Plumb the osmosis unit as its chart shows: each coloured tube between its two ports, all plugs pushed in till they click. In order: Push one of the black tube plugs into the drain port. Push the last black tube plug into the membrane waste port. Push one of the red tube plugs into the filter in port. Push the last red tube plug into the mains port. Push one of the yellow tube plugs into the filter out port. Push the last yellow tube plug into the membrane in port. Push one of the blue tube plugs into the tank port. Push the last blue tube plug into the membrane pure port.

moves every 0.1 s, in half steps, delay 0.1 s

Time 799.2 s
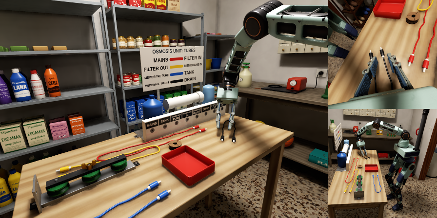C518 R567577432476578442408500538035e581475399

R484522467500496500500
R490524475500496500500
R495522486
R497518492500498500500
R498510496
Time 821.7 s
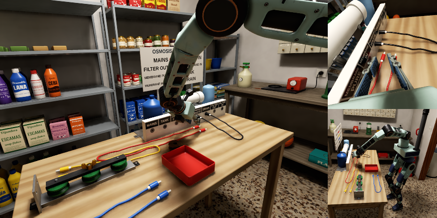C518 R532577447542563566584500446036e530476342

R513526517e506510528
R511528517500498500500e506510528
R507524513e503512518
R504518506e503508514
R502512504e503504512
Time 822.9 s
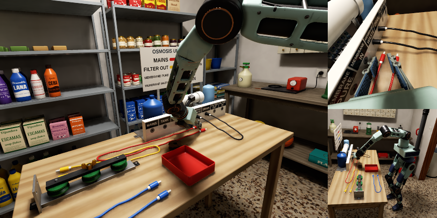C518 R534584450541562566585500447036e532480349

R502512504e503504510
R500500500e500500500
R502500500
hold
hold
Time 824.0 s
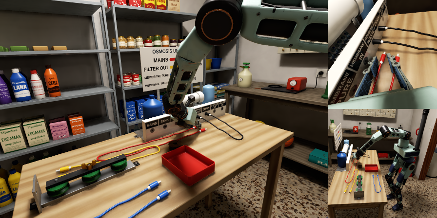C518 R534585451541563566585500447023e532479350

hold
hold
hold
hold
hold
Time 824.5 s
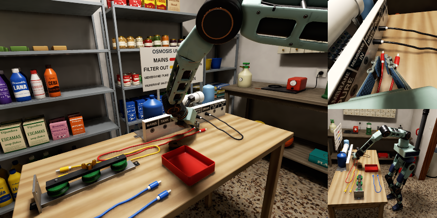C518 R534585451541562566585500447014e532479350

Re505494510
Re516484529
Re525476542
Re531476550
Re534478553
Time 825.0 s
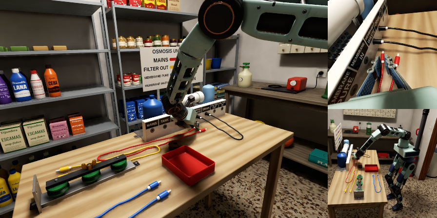C518 R534585451542562566585500447014e537475358

R498500500e536482555
Re538486555
Re540490553
Re542494553
R500500500e542500553
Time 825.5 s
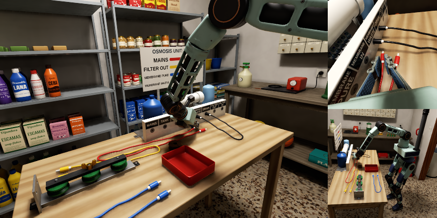C518 R534585451542562566585500447014e547472372

Re544506553
R498500500e548510554
Re547514549
Re547522549
Re549524548
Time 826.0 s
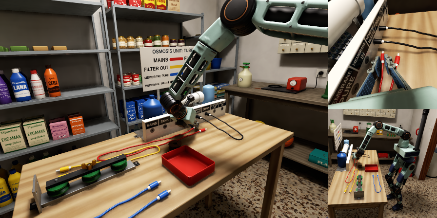C518 R534585451542562566585500447014e560476387

R500500502500500502500e551532548
Re564544557
R504496502e557542546
R499478492e533508520
R495452484e518474503
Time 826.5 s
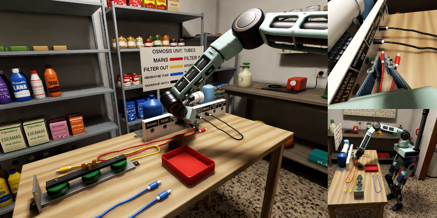C518 R534584451541563566585500447014e572483397

R499424480500496500500e522440496
R509402481500492498500
R517390483500486500500
R523388488498480500500
R529388492498474500500
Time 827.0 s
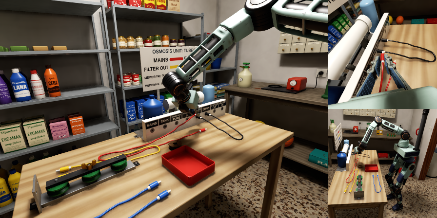C518 R537556445533563571590501457014e584459393

R532390494500472500500e585398464
R536390497500470500500e592400452
R542394499500470500500e595402437
R548394503500468500500e598404417
R552400508500468500500
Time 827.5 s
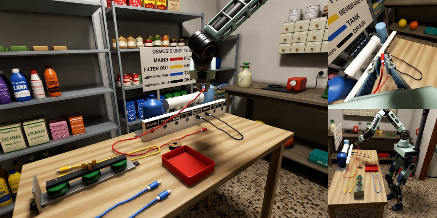C518 R546530444514563577598501482014e609431377

R553412512500468500500
R553422514502468500500
R553436516502470500500e546450383
R549454515500470500500e535468406
R549466519500470502500
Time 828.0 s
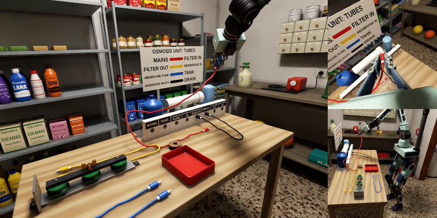C518 R561509447491562578599500512014e625415347

R550470524502470502500
R558484530502464502500
R570502537502456500500
R577532546502458502500
R573560549500466502500
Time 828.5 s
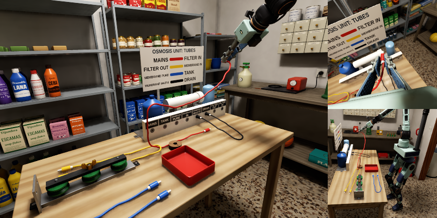C518 R579507456461562568587500549014e640416342

R559582548500480500500
R547594543
R537598539
R531604538
R525606538
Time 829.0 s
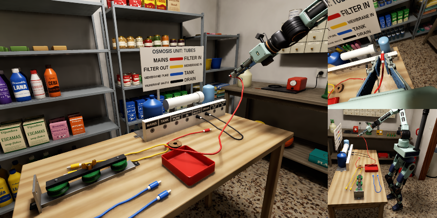C518 R591530467455562564582500557014e668442363

R520608535
R514606533
R510608531
R504604530
R500596528
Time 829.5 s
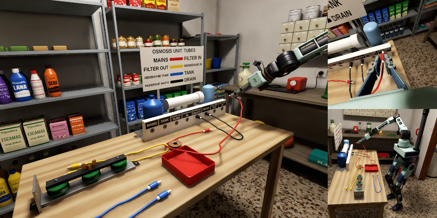C518 R595562477455562564582500557014e679474377

R496574524
R495548520
R495526516
R493512512
R493504510
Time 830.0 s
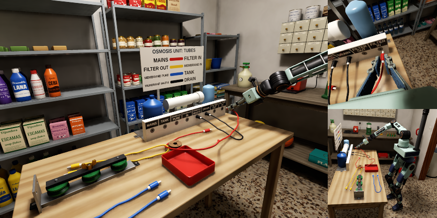C518 R594575482455562565582500557014e678487382

R495500508
R496498506
hold
hold
hold
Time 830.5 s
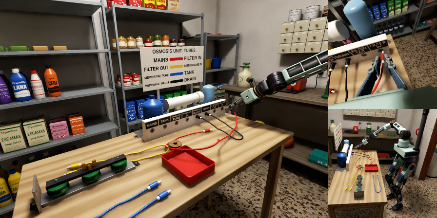C518 R593575484455562565582500557014e676487383

R500502498500494500500
R500504498500488500500
R502506500500484500500
R502506500500484500500
R502504500500488500500
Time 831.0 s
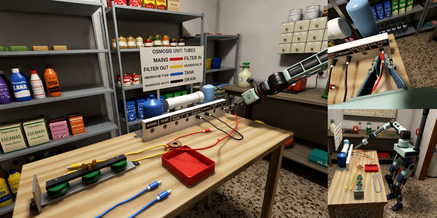C518 R593576483450562560577500564014e674483385

R500502500500492500500
R500500500500494500500
R500502500500496500500
R498502502
R498500504
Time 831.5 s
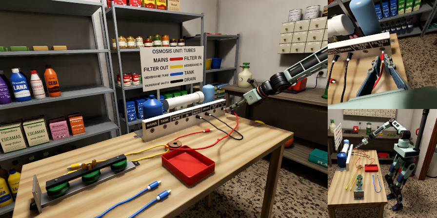C518 R593576483446562557572500569014e672481386

R498500502
hold
hold
hold
R498500502
R496500504
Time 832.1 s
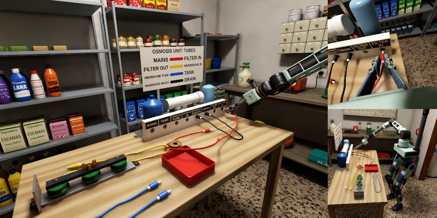C518 R593576484446562557572500569014e672481386

R493500508
R489500511
R487500513
R487500511
hold
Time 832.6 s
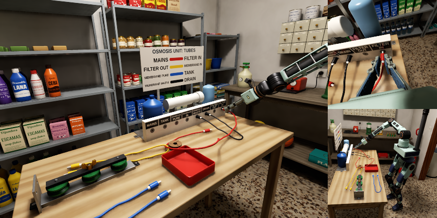C518 R591576486446562557573500569014e669481388

hold
hold
R485498511502498502500
R479498515504498504500
R471496518
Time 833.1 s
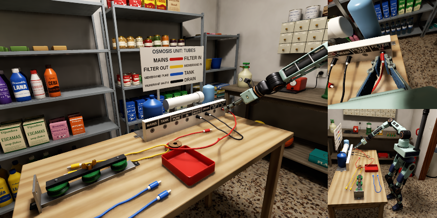C518 R590576487446562557573500569014e668481389

R464494522506498504500
R460494523
R458496523508496507500
hold
R461496519
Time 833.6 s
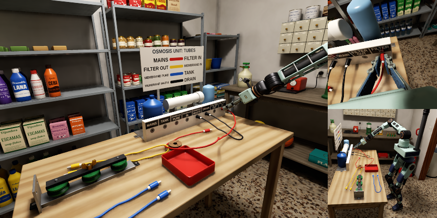C518 R589576488446561559574500568014e668483389

hold
hold
R479500511502494502500
R494500504498494500500
R500502498498496500500
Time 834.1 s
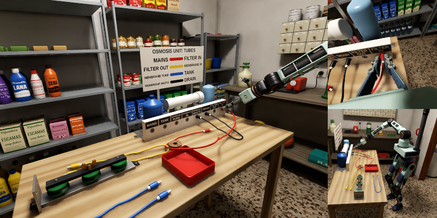C518 R589576488446562557573500569014e667480390

R500502494
R500502494500498500500
hold
hold
R500502494498498500517
R503500492
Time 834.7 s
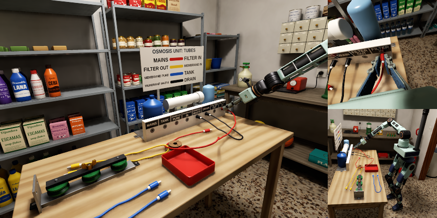C518 R589576488446562557573500569015e667480390

R503496490
R502490494
R503480486
R504466476496504498500
R496462468489516489500
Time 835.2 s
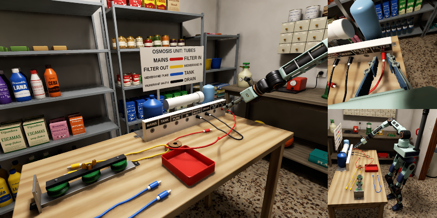C518 R591573485446563556573501569031e668474387

R485468461479528482500
R477482460473534482500
R478492464473534482500
R482500469475532484500
R481490483483530489500e368438493
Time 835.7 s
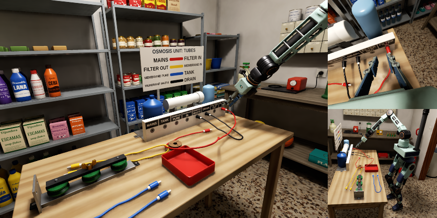C518 R586566476471579554588501547031e635445388

R479486484485526491500e456480495
R478498468480526493500
R465502459476534494500
R451500454476542494500
R445500452478546496500
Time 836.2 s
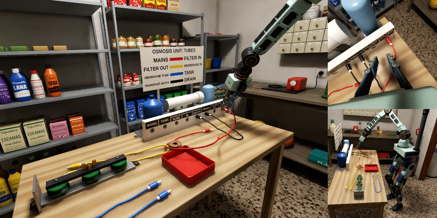C518 R579564469491589545598500519031e624442388

R441502450482548499500
R437506449488550499500
R435508449494550498505
R435508451502550496500
R439508454508550495500
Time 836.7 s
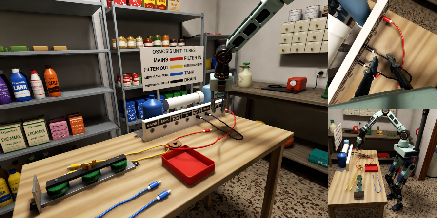C518 R563566455510593534596500473036e603443388

R443508456515550493500
R449510460517548489500e411524490
R456510465519544485500
R462514467519544481500
R466514474520542479500
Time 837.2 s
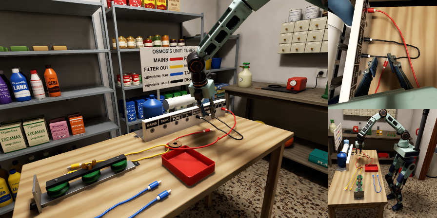C518 R548568444534586538575499434036e578451385

R470514476520540477500
R477516478518536477500
R481518481514532479500
R487520485509522485500
R491522489507512490500
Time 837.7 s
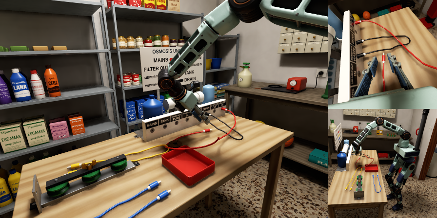C518 R541572438562571533548500412036e558470382

R494520494502504494500
R498516498
R500508500500500500500
R500502500
R500500500
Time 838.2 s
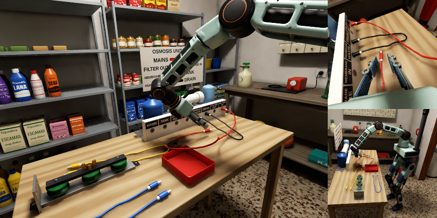C518 R540576437566568532544500410036e555475382

hold
R504502504500500500496
R513510513
R521520520
R521526520
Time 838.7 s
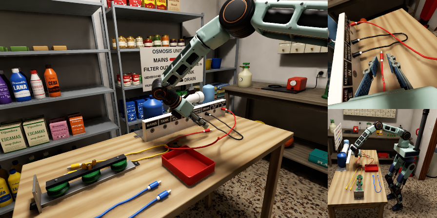C518 R542578439566568532544500410032e556476383

R515526513
R510520507
R508516505
R506514502
R502512502500498502493
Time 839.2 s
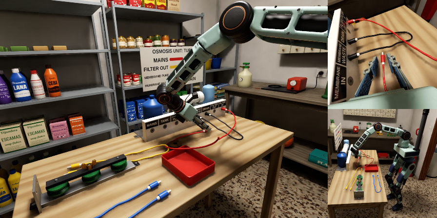C518 R545584442566568532544500410032e557480385

hold
R500502500500500500468
hold
hold
hold
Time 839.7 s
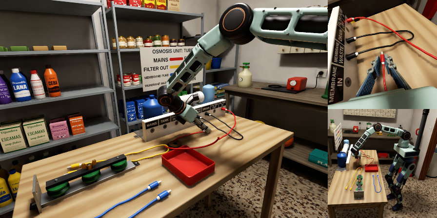C518 R545585442565568533545500411015e557480385

hold
R486480497
R470456496
R448436500
R434434501
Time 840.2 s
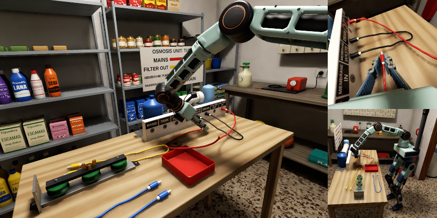C518 R541578441565569533545500411014e555478383

R417448482
R411470460500496498500
R420488446500482498500
R438498447502468500500
R453500455502458502500
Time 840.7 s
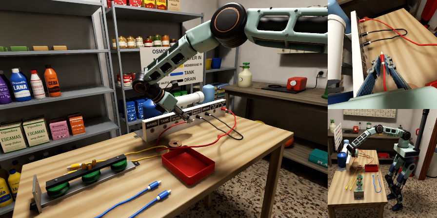C518 R519569433563568538553499415014e546479373

R461502461500452502500
R464504465498450500500
R468504468498452500500
R468504468500452502500
R468504468500450502500
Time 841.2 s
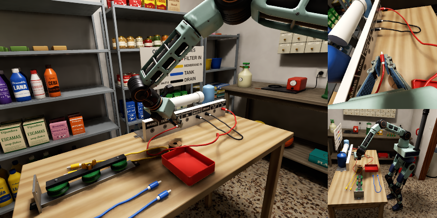C518 R509570422539568562585500447014e546463366

R470506470500450500500e513462485
R470506474500452500500
R472508476498452500500
R474506476498450502500
R477508480500450502500
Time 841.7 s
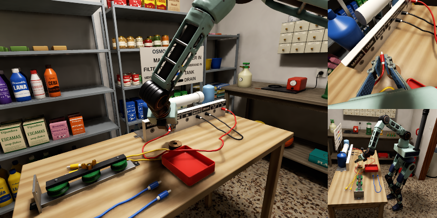C518 R500571414503568573600500496014e550454362

R479508484500450502500
R479510488500450500500
R482508493500450500500
R484508495500454502500
R486506499500460502500
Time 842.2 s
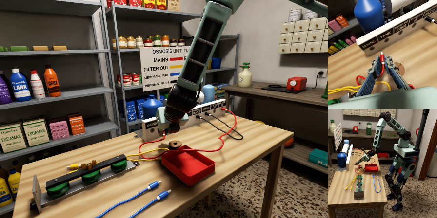C518 R496574411472568568593500537014e555449363

R488504501500468500500
R490504503500478500500
R492504505500488502500
R494504506500494502500
R493502508
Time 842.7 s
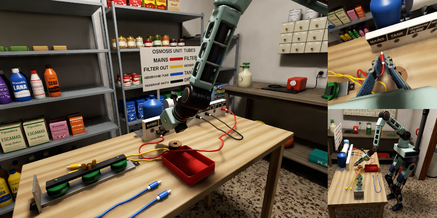C518 R493575412458567561583501556014e559449368

R493500508
hold
hold
R500498500
hold
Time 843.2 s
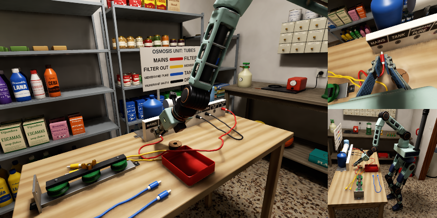C518 R492575413457567561582501557014e559449368

hold
hold
hold
hold
hold
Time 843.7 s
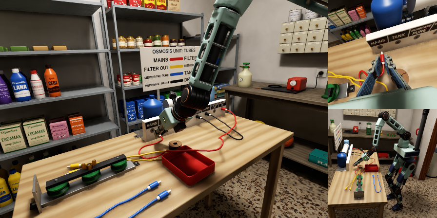C518 R492575413457567561582501557014e559449368

R491498513500496500500
R484498527500494500500
R484500527
R489500519500498500500
R491500513
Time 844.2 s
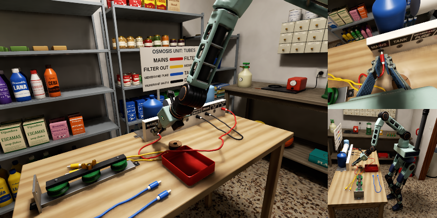C518 R489575418456567560581501559014e559450370

R493500512
R493498512
hold
hold
hold
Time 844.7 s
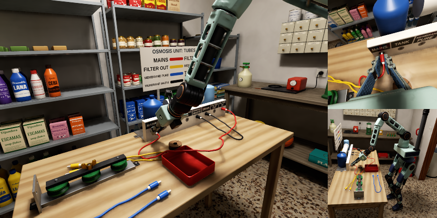C518 R488575419456568559580501560014e559451370

R493498514504500502500
R490498521
R488496527506500502500
R484494533506502504500
R481494537508502507500
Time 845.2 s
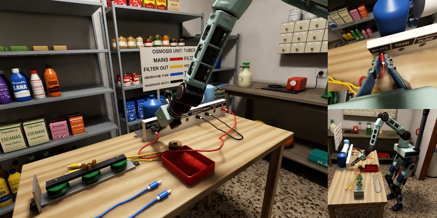C518 R488575420456567559580500560014e559452371

R481492539
R479492541
hold
hold
R479490543508502505500
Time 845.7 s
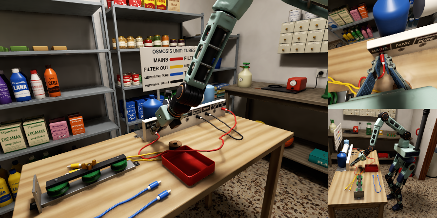C518 R488575420456568559580501560014e559452371

R479488547506502502500
R479490545504500502500
R483490537
R483490539508502505500
hold
